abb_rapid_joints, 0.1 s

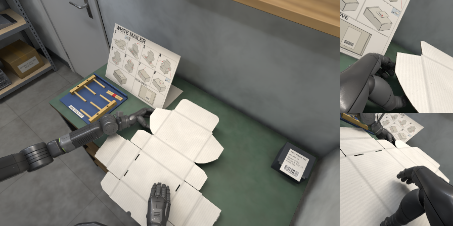R joints 42 71 -62 122 34 -21 39, 455 -194 16, 33 29 -90, 74 50 44, 96, tips 15 -13 123, 21 106 124, 4 106 125, -13 107 122, -28 104 102. L joints 49 10 -34 59 47 -21 57, 724 25 40, 36 -86 -37, -93 -36 -6, 55, tips 15 -12 124, 21 -82 125, 4 -82 125, -12 -82 122, -28 -85 109. Torso joints 268. Base. Camera 332 -366 862, 46 38 -81, 64 -77 0
T_ROB_R: MoveAbsJ [41.7,70.9,-61.5,121.9,34.1,-20.6,38.5], vmax, fine, tool0;
T_ROB_R: g_MoveTo 96.0;
T_ROB_R: Set_thumb [15.1,-12.6,122.6];
T_ROB_R: Set_index [20.9,106.1,123.7];
T_ROB_R: Set_middle [4.0,106.4,125.5];
T_ROB_R: Set_ring [-12.5,106.7,121.6];
T_ROB_R: Set_little [-28.1,104.4,102.2];
T_ROB_L: MoveAbsJ [49.3,10.1,-34.4,59.1,46.7,-21.2,57.1], vmax, fine, tool0;
T_ROB_L: g_MoveTo 54.6;
T_ROB_L: Set_thumb [14.9,-12.3,124.3];
T_ROB_L: Set_index [20.9,-81.8,125.1];
T_ROB_L: Set_middle [3.9,-82.0,125.4];
T_ROB_L: Set_ring [-12.4,-82.5,121.7];
T_ROB_L: Set_little [-27.8,-84.5,109.2];
Set_torso [267.8];
Set_base [0.0,0.0,0.0];

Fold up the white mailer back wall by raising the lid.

T_ROB_R: MoveAbsJ [44.3,70.6,-63.3,122.2,37.1,-23.2,36.7], vmax, fine, tool0;
T_ROB_R: Set_thumb [15.1,-10.6,123.6];
T_ROB_R: Set_index [21.1,105.6,124.3];
T_ROB_R: Set_middle [4.0,106.1,124.8];
T_ROB_L: MoveAbsJ [49.6,5.9,-33.0,56.8,41.3,-21.0,59.1], vmax, fine, tool0;
T_ROB_L: g_MoveTo 54.8;
T_ROB_L: Set_thumb [15.1,-12.0,124.3];
T_ROB_L: Set_index [20.9,-82.0,125.1];
T_ROB_L: Set_middle [3.9,-81.9,125.5];
T_ROB_L: Set_ring [-12.4,-82.8,121.6];
Set_base [-0.1,-0.1,0.0];
